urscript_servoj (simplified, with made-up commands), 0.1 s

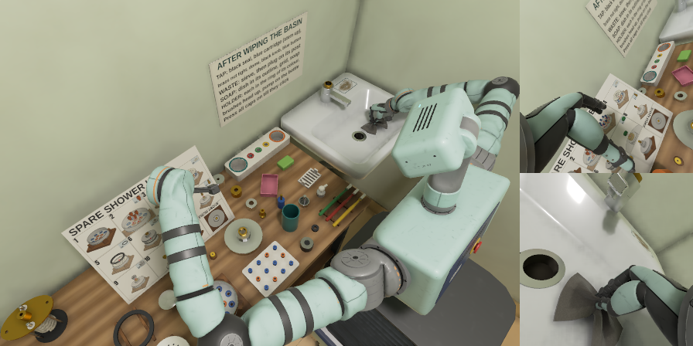R joints 25 100 -42 104 68 -32 59, 479 -499 2, 0 0 -100, 99 -16 0, 0, tips 13 33 104, 20 41 105, 5 42 105. L joints 73 98 -33 98 129 -90 32, 519 382 314, 0 0 -100, -94 34 0, 81, tips 13 10 103, 18 -89 104, 3 -90 105. Torso joints 167. Base. Camera 67 517 968, 46 -39 -80, -68 -73 -4
right: servoj([0.4402, 1.7457, -0.7333, 1.8170, 1.1790, -0.5669, 1.0366])
right: rq_move(255)
right: set_thumb([0.013, 0.033, 0.104])
right: set_index([0.020, 0.041, 0.105])
right: set_middle([0.005, 0.042, 0.105])
left: servoj([1.2725, 1.7175, -0.5706, 1.7189, 2.2577, -1.5634, 0.5626])
left: rq_move(0)
left: set_thumb([0.013, 0.010, 0.103])
left: set_index([0.018, -0.089, 0.104])
left: set_middle([0.003, -0.090, 0.105])
set_torso([0.167])
set_base([0.000, 0.000, 0.0000])

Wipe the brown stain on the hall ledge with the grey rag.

right: servoj([0.5094, 1.6720, -0.7402, 1.7320, 1.2596, -0.6235, 0.9366])
right: set_thumb([0.023, 0.082, 0.062])
right: set_index([0.010, 0.014, 0.087])
right: set_middle([0.002, 0.017, 0.085])
left: servoj([1.2743, 1.7171, -0.5706, 1.7193, 2.2578, -1.5654, 0.5645])
set_base([0.000, 0.000, -0.0003])
